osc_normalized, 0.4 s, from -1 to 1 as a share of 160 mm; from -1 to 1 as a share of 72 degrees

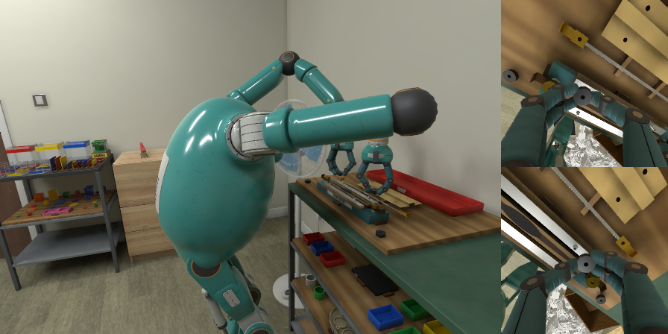R 446 -181 942, 0 0 -100, 72 -69 0, 16, tips 0 -17 145, 12 16 146, -12 16 146. L 450 20 942, 0 0 -100, 48 -88 0, 16, tips 0 17 145, 12 -16 146, -12 -17 146. Base. Camera -149 -908 1280, 24 93 -28, 96 -26 -4

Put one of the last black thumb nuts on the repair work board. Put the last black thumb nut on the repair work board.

[0.061, -0.549, -0.005, 0.000, 0.002, -0.343, 0.98, 0.000, 0.000, 0.000, 0.000, 0.000, 0.000, 0.000, 0.000, 0.000, 0.074, 0.544, -0.005, -0.001, -0.002, -0.238, 0.97, 0.000, 0.000, 0.000, 0.000, 0.000, 0.000, 0.000, 0.000, 0.000, 0.000, 0.000, 0.000]
